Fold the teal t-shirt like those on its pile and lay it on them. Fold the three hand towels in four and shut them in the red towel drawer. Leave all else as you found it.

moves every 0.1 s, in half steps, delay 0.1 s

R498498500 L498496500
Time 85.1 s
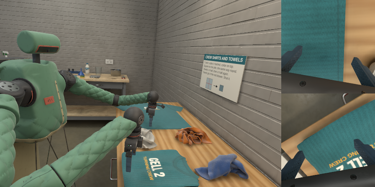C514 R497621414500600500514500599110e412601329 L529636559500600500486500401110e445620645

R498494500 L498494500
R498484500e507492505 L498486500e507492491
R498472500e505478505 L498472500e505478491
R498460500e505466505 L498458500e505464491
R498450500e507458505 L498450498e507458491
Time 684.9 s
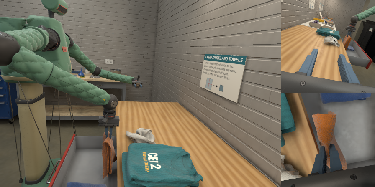C514 R462624467500600500401499486009e374504402 L501588671517507402402500482046e368566754

hold
hold
hold
hold
hold
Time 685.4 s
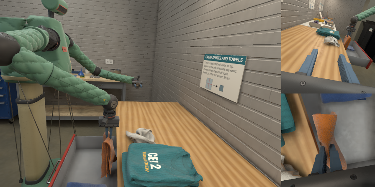C514 R462624467500600500401500486009e374504402 L500588671517507402402500482046e368566754

hold
hold
hold
hold
hold
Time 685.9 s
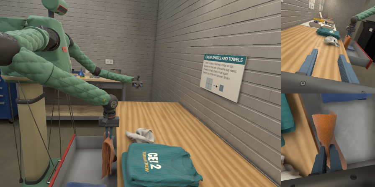C514 R462624467500600500401500486009e374504402 L500588671517507402402500482046e368566754

hold
hold
hold
hold
hold
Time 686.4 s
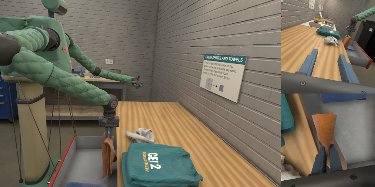C514 R462624467500600500401500486009e374504402 L500588671517507402402500482046e368566754

R509500503e521508507
R519506505e528518510
R521508505
R509514503500498500500
R500512502
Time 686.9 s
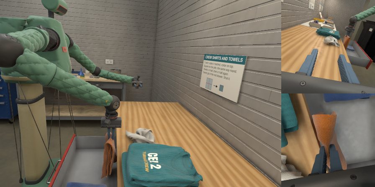C514 R465626467499600500401499486009e377506403 L500588671517507402402500482046e368566754

R488512500
R479512497
R473510498
R467510497
R461510496
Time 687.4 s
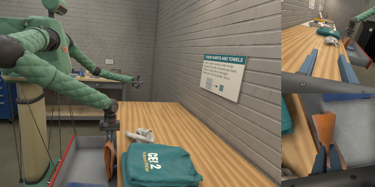C514 R463630467500600500401500486009e377507403 L500588671517507402402500482046e368566754

R455510495
R453508495
R450510494
R450514494
R450518494
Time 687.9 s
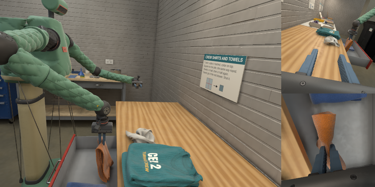C514 R452633465500600500401500486009e372503401 L500588671517507402402500482046e368566754

R451520496
R469510499
R488502500
hold
hold
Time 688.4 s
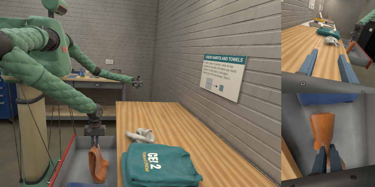C514 R443637464500600500401500486009e369501401 L500588671517507402402500482046e368566754

hold
hold
R496496503
R497496505
hold
hold
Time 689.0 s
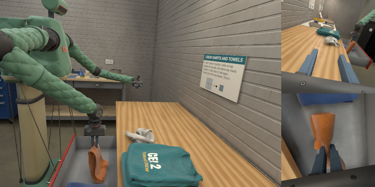C514 R443637465500600500401500486009e369502401 L500588671517507402402500482046e368566754

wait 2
R479508497
R461522496
R450534494
R448538494
R448542494
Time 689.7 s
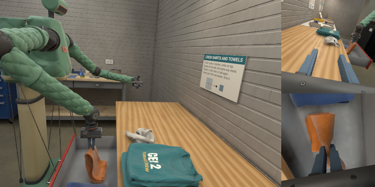C514 R437642464500600500401500486009e368501400 L500588671517507402402500482046e368566754

R453544495
R453548495
R453550495
R457548497
R461546496
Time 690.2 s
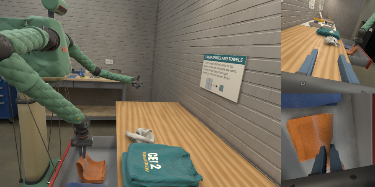C514 R425655462500600500401500486009e368505401 L500588671517507402402500482046e368566754

R465542496
R467540497
R473536498
R478534500
R482530499
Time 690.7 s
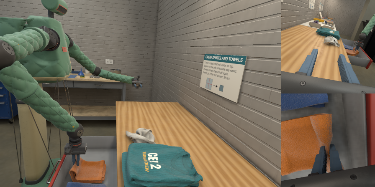C514 R417667461500600500401500486009e369510402 L500588671517507402402500482046e368566754

R484526499
R490516500
hold
hold
hold
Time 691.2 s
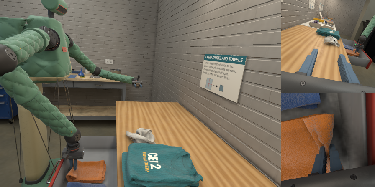C514 R414673460500600500401500486009e370514403 L500588671517507402402500482046e368566754

hold
R496496501500500500515
R496496501500500500521
R494496501
R492494501
R488490500
R486486500
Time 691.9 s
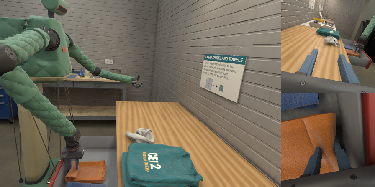C514 R413672460500600500401500486030e370514402 L500588671517507402402500482046e368566754

R486480500
R488472500
R494458499
R500446500
R505434503
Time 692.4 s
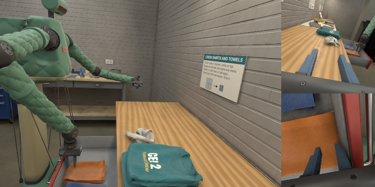C514 R410667460500600500401500486030e367508401 L500588671517507402402500482046e368566754

R505428503500500500505
R509424505500504500500
R516422510500508500510
R525420516500510500500
R532418521500508500505
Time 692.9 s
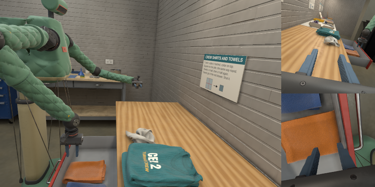C514 R413649461500600500401500488040e362496399 L500588671517507402402500482046e368566753

R537416527500508500500
R539420528500508500500
R524448521500506500500
hold
hold
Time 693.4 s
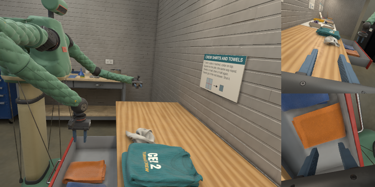C514 R422630466500600500400500495045e360488398 L500588671517507402402500482046e369566753

hold
hold
R514480526490490502503
R530464550482480503494
R540458562478476503500
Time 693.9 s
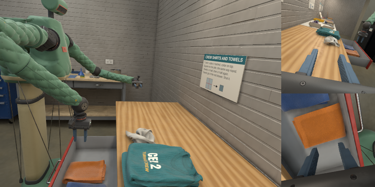C514 R423628468499600498400499493045e361490398 L500588671517507402402500482046e368566754

R542462562476476504489
R542468562476476504500e568578521
R543474564476476504500
R545478568476474502500
R546482572474474504496
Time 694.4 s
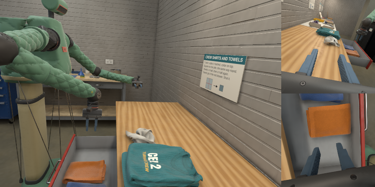C514 R434620484499597478404492473037e374506402 L501588671517507402402500483046e369566753

R548484573474474504500
R551486575474474504500
R548488571474474504500
R548490571474474504500
R547496567476474502500
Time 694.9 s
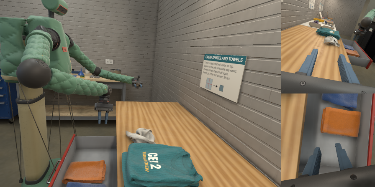C514 R447617502503590457413480454033e397528416 L501588671517507402402500482046e368566754

R547500567476472502503
R545506564474472504500
R544512562474474504500e583544586
R545516552476474502495e573532579
R545516539476474502500e570512570
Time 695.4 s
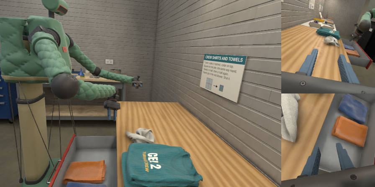C514 R460618519512579440427466440036e418543436 L500588671517507402402500482046e368566754

R541520528478476503500e569496564
R542520522480478503500e562490559
R541524516480480503500e551496555
R541526514482480503500e543504552
R538530512482480503500e536508549
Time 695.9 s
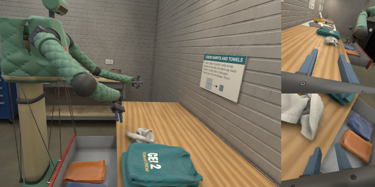C514 R472624527524566429442451435031e433543451 L500588671517507402402500482046e368566754

R534530509482480503500
R523518504488486502500
hold
R497500496
hold
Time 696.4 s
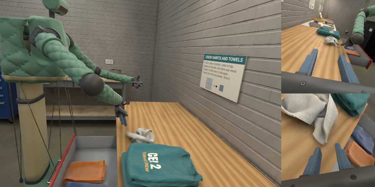C514 R479630529532558425452442435031e439544458 L500588671517507402402500482046e368566754

hold
hold
hold
R499500496
hold
hold
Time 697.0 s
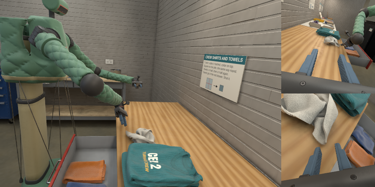C514 R479630529532558425452442434031e439544458 L500588671517507402402500482046e368566754

hold
R505508483
R513516468
R516520461
R513518468
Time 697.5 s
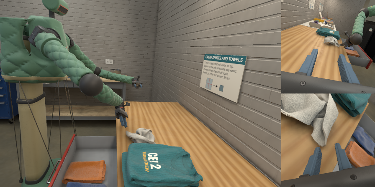C514 R480632526532558425451442435031e438544457 L500588671517507402402500482046e368566754

R510516472
R508514474
R507510481
R505510483
R504508487
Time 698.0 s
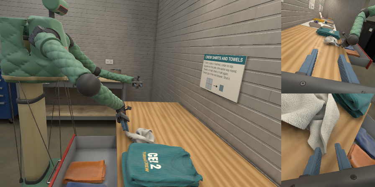C514 R484637519532558425451442434031e436543454 L500588671517507402402500482046e368566754

R502504489
R501500496
hold
hold
hold
